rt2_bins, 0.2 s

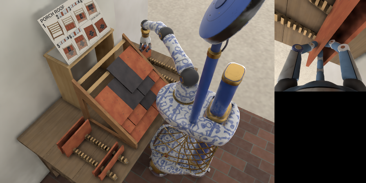R 575 -367 839, 0 0 -100, 100 -2 0, 21, tips 0 -17 147, 17 9 147, -16 9 147. Base. Camera -191 967 2173, 34 -53 -78, -85 -53 -1

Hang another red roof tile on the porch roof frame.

0 128 128 128 128 128 128 231 128 126 127 125 127 128 130 127 128 128 128 128
